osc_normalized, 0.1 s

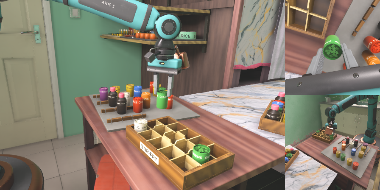R 730 -292 131, 0 0 -100, -58 82 0, 40. Camera 332 -891 347, 44 84 -31, 89 -46 2

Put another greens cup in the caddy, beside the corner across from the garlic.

[-0.005, -0.058, 0.000, 0.000, 0.000, -0.188, 0.35]
